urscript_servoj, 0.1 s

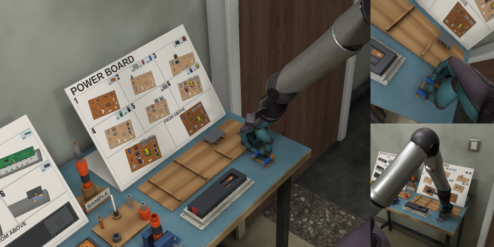R joints 12 44 21 100 -23 18 0, 557 70 12, -25 -9 -97, 90 35 -26, 1, tips 18 33 106, 19 55 108, 7 44 70, -10 41 62, -22 40 56. Torso joints 663. Camera -313 596 903, 75 -28 -60, -41 -91 -9
servoj([0.2025, 0.7709, 0.3678, 1.7404, -0.3935, 0.3220, 0.0062])
rq_move(253)
set_thumb([0.018, 0.033, 0.106])
set_index([0.019, 0.055, 0.108])
set_middle([0.007, 0.044, 0.070])
set_ring([-0.010, 0.041, 0.062])
set_little([-0.022, 0.040, 0.056])
set_torso([0.663])

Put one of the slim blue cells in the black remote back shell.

servoj([0.2227, 0.7348, 0.3942, 1.7391, -0.3792, 0.3633, -0.0066])
rq_move(255)
set_thumb([0.018, 0.034, 0.106])
set_index([0.019, 0.053, 0.107])
set_middle([0.007, 0.043, 0.069])
set_ring([-0.010, 0.041, 0.061])
set_little([-0.021, 0.040, 0.056])
